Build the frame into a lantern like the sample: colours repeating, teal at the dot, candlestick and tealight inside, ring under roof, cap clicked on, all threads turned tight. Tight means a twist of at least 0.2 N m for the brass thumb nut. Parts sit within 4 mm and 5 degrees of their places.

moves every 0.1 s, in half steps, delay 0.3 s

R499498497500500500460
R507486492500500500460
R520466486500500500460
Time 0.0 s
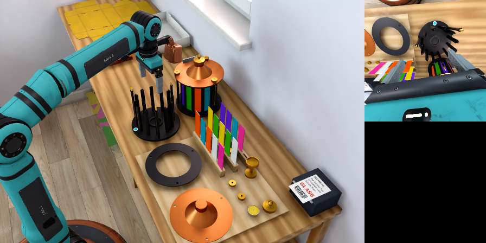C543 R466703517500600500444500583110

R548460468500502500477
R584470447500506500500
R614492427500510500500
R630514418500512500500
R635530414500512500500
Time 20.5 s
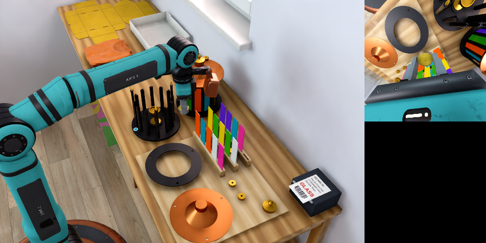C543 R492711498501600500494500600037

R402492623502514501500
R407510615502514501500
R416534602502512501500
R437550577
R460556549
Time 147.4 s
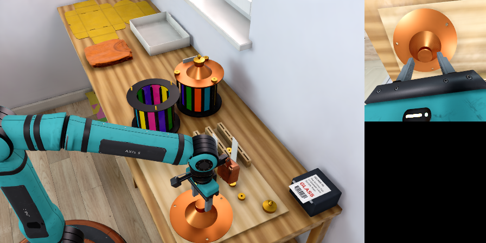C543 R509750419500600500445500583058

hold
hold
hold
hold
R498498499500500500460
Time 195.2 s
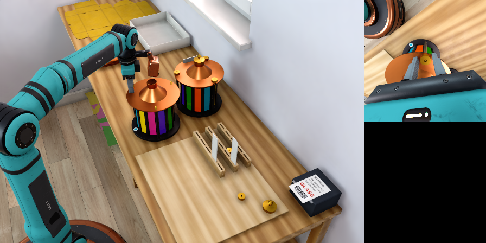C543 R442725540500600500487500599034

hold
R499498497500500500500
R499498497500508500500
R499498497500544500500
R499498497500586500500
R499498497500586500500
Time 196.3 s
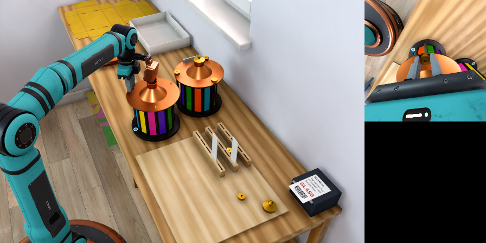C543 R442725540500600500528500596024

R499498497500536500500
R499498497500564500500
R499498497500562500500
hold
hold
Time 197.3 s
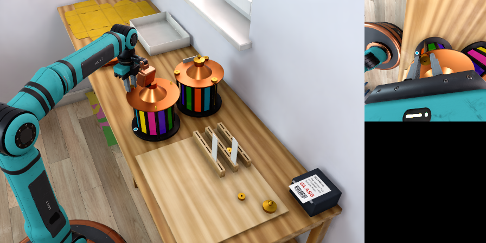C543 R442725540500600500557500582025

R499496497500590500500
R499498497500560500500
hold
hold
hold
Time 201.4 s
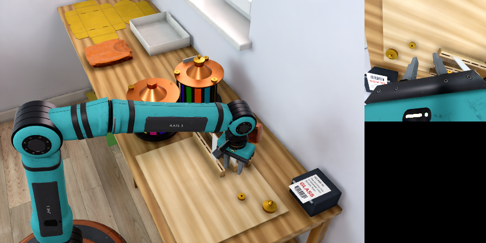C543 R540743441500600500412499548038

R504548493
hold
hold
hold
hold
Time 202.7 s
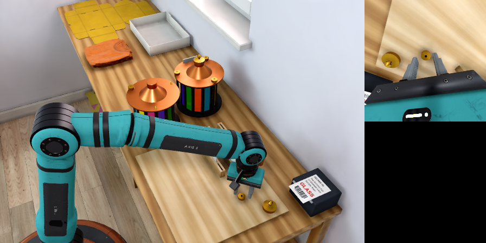C543 R545761435500600500406499534038

R497502498
R495508497
R495518497
R497522498
R498518499
hold
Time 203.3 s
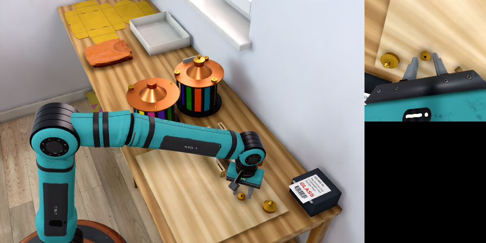C543 R545762435500600500406500534038

hold
hold
R497498501
hold
R497498501498500499462
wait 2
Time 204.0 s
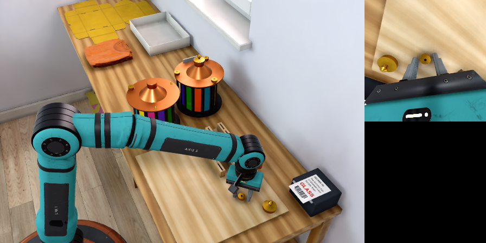C543 R545765435500600500406499534038

hold
R497494501
R497474501
R497446501500498500500
R497406501500484500500
R497374501500466500500
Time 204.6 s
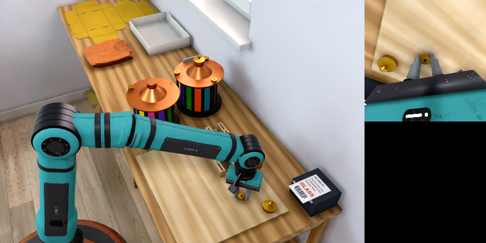C543 R545765435500600500406500534025

R497352501500444500500
R493342505500428500500
R478344518500418500500
R461350535500412500500
R438366556500410500500
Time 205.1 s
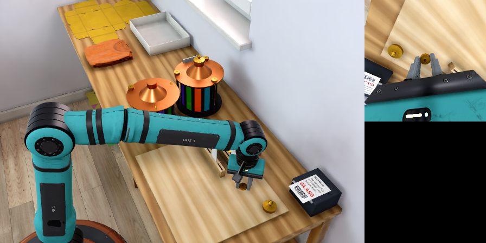C543 R545745435500600500401500515025

R419386576500410500500
R404410590499410502500
R394430601499410502500
R388450606501410503500
R383464611502410501500
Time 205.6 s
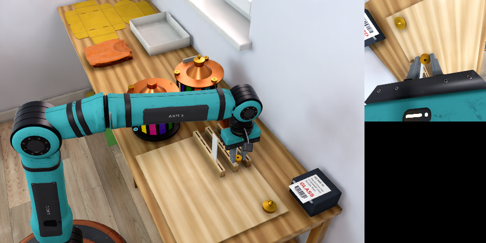C543 R535718444501600500410501456025

R381476611502410501500
R380482613502408501500
R380486613502408501500
R380490613501408503500
R380490613501410503500
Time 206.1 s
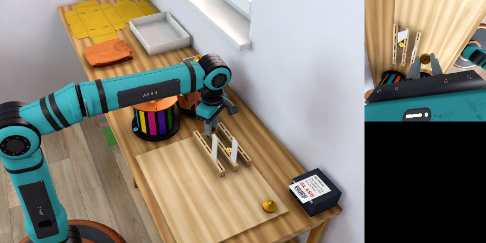C543 R513709465501600500453500412025

R380494613501410503500
R380496613502410501500
R382500612502412501500
R388506606502424501500
R399514596502440501500
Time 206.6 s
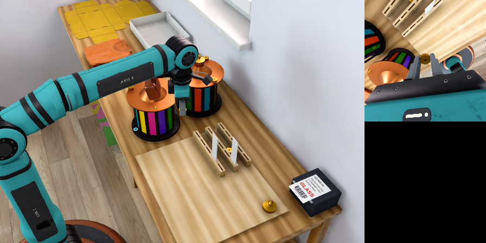C543 R490707488500600499514499401025

R422526571502462501500
R448532546
R473526524
hold
hold
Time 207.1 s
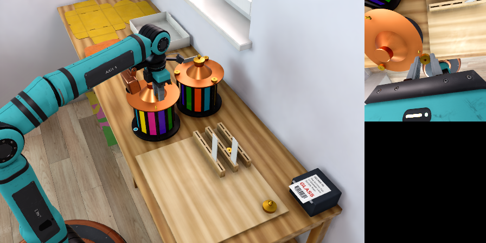C543 R471710507500600500555499417025

hold
hold
hold
hold
R499498497
hold
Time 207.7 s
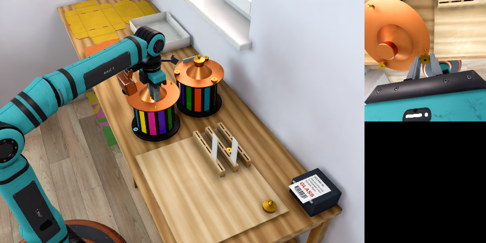C543 R469712509500600500556500417025

hold
R500516496
R500532496
R499544497
R501544498
R498536499
R499526497
hold
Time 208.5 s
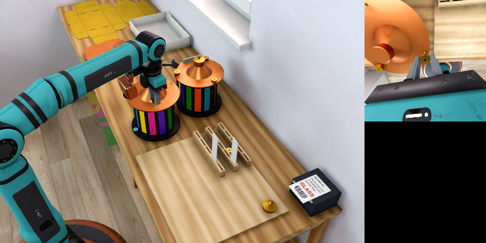C543 R469718509500600500556500417025

R499506497
hold
hold
hold
hold
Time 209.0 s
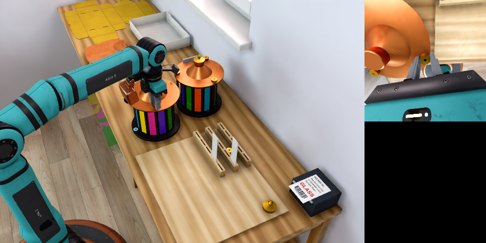C543 R469722509500600500556500417025

R498504499
R498508499
R498508499
R498506499500506500500
R499502497500544500500
R499502497498588499500
R499500497500624500500
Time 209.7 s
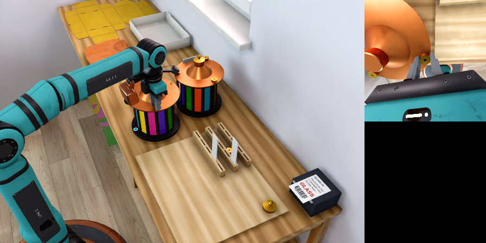C543 R469724509500600500556500417025

R499500497500640500500
R499500497500646500500
R499500497500646500500
R499500497500648500500
R499500497500648500500
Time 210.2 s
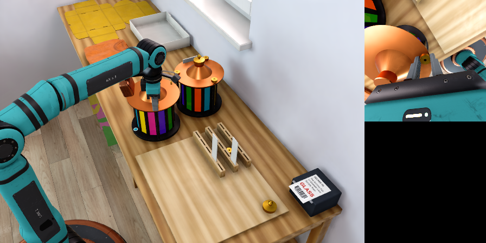C543 R469724509500600500484500401025

R499500497500648500500
R499500497500648500500
R499500497500648500500
R499500497500648500500
R499500497500648500500
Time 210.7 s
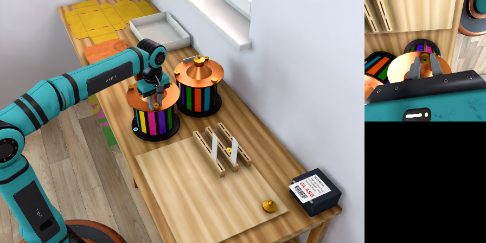C543 R469724509500600500408500461025

R500500496500650500500
R500500496500650500500
R500500496500648500500
R500500496498648499500
R500500496498648499500
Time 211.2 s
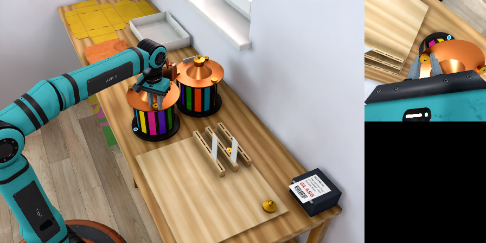C543 R469724509500600500419500558025

R499500497498648499500
R499500497500648500500
R499500497500648500500
R499500497500648500500
R499500497499648502500
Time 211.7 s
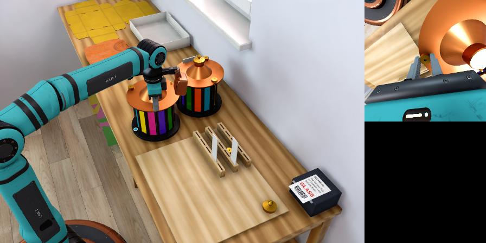C543 R469724509500600500507500600025

R499500497499648502500
R499500497500648500500
R499500497500648500500
R499500497500648500500
R499500497500648500500
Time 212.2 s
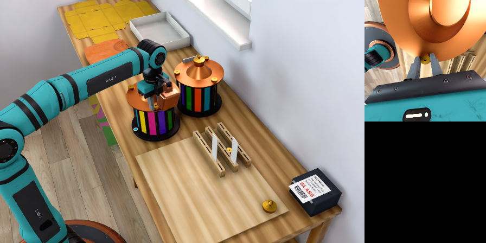C543 R469724509500600500589500546025

R499500497499626502500
R499500497499584502500
hold
R499500497500516500500
hold
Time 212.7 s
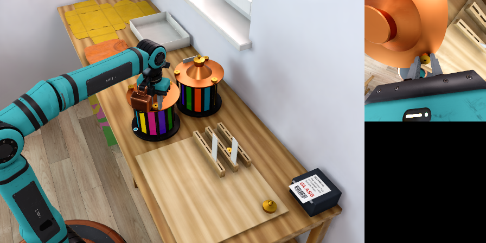C543 R469724509500600500591500459025

hold
hold
R499498497
hold
hold
hold
R499498497500500500500
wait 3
R499498497500456500510
R499500497500412500509
R499500497500376500500
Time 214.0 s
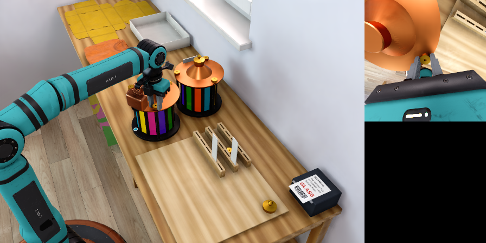C543 R469724509500600500588500452025

R499500497500360500500
R498500499500354500500
R498498499501352498500
R498498499501352498500
R498498499501350498500
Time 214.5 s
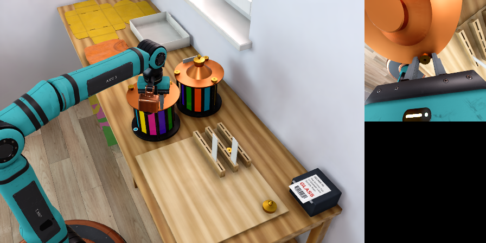C543 R469724509500600500599500515034

R499498497500350500500
R499498497500350500500
R499498497500352500500
R498498499500352500500
R498498499500352500500
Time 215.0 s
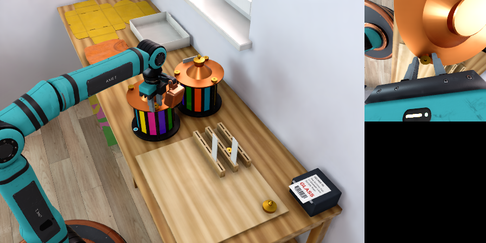C543 R469724509500600500538500593034

R498498499502350501500
R499496497502350501500
R499496497502350501500
R499496497500350500500
R498498499500350500500
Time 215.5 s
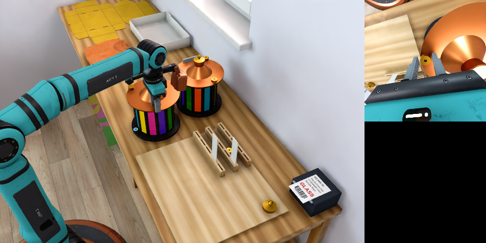C543 R469725509500600499440500580034

R498498499500352500500
R498498499502352501500
R499498497502356501500
R499498497500392500500
R499498497500436500500
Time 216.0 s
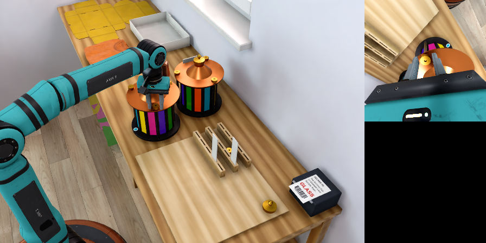C543 R469724509500600499400500490034

hold
hold
hold
R498498499
R498498499500506500466
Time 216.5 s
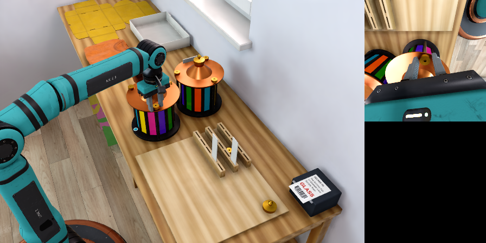C543 R469724509500600500422500437034

R498498499500542500500
R498498499500586500500
R498498499500622500500
R498498499500640500500
R498498499500646500500
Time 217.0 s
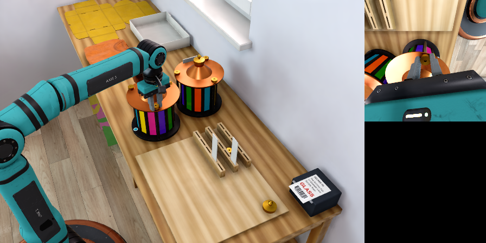C543 R469724509500600500416500446023

R498498499500648500500
R498498499500648500500
R499498497500650500500
R499498497500650500500
R501498498500650500500
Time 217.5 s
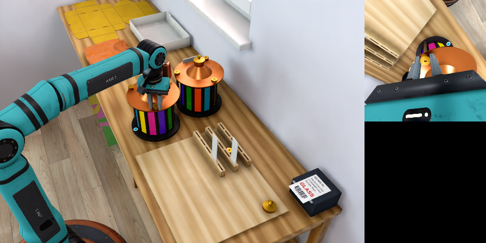C543 R469724509500600500407500537023

R501498498500650500500
R501498498500650500500
R501498498498650499500
R502498497498648499500
R500498496498648499500
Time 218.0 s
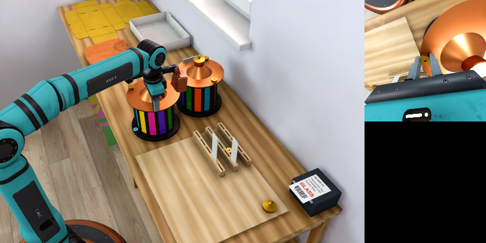C543 R469724509499600500484500599023

R500498496498650499500
R500498496498650499500
R500498496498650499500
R500498496498650499500
R500498496499650502500
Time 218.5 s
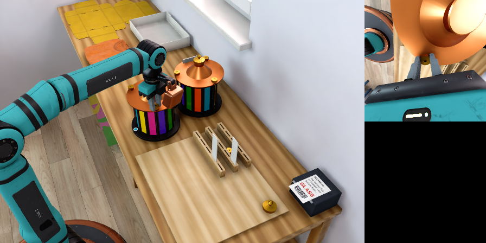C543 R469724509500600501576500564023

R499498495499644502500
R499498495499608502500
hold
hold
hold
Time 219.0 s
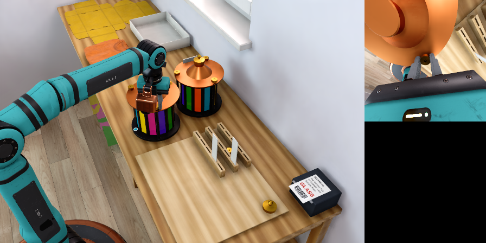C543 R469725509500600500595500469023

hold
R499498495500502500500
hold
hold
hold
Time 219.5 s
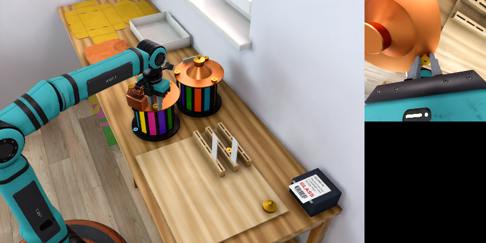C543 R469725509500600500588500452023

R499498497500500500500
hold
hold
hold
R499498497500500500500
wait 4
R499498497500460500511
R499498495500420500500
R499498495500386500500
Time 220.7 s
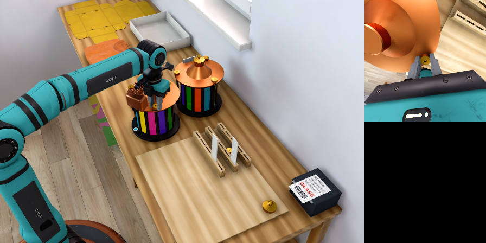C543 R469725509500600500587500451023

R498498496500370500500
R497498498498360499500
R498498499498356499500
R498498499500352500500
R498498499500352500500
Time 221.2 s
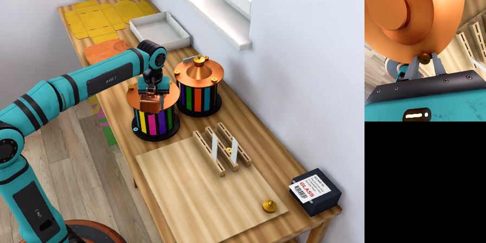C543 R469725509500600500598500519034

R499498497500352500500
R499498497501352498500
R499498497500352500500
R498498499502352501500
R498498499502352501500
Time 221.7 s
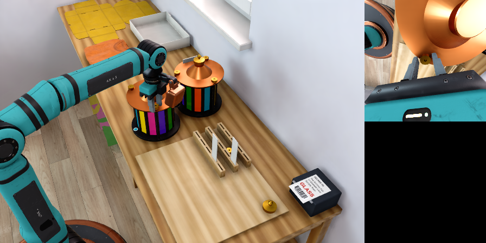C543 R469725509500600500536500593034

R498498499502352501500
R499498497501352498500
R499498497501352498500
R499498497500352500500
R498496499500352500500
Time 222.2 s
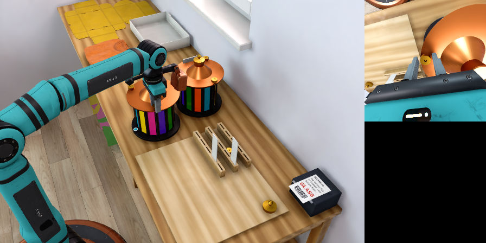C543 R469725509500600500439500579034

R498498499500352500500
R498498499502352501500
R499498497500352500500
R499498497499352502500
R499498497500352500500
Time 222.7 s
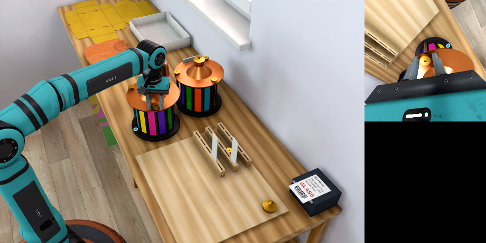C543 R469725509501600500401501489034

R498498499499376502500
R498498499500420500500
hold
R498498499500486500500
hold
